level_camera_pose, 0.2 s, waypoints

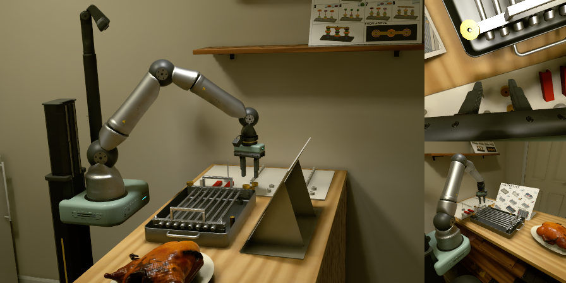R 121 595 1976, 0 100 0, -86 0 51, 42. Base. Camera 690, -1 23 97, 100 4 0
R530649744500600500414500551042 B500500500

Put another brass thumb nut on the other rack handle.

R535653764500600500400500498042
